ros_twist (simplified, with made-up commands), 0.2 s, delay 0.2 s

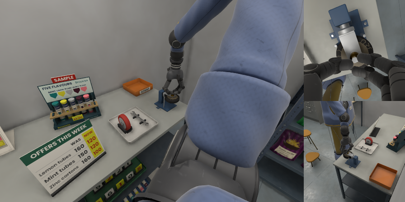R 318 -814 131, -1 0 -100, -67 -74 0, 1, tips 0 -14 158, 15 14 161, -15 5 158. Base. Head -62 34. Camera 94 -86 579, 39 -73 -56, -88 -47 0

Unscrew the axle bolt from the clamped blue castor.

twist: {linear: {x: 0.006, y: 0.006, z: 0.005}, angular: {x: 0.01, y: -0.01, z: -1.32}}
gripper: {position: 0.014}
thumb: {thumb_x: 0.000, thumb_y: -0.013, thumb_z: 0.000}
index: {index_x: 0.000, index_y: 0.007, index_z: -0.005}
middle: {middle_x: 0.000, middle_y: 0.033, middle_z: 0.005}
cmd_vel: {linear: {x: 0.000, y: 0.000}, angular: {z: 0.00}}
head: {pan: 0.00, tilt: 0.00}
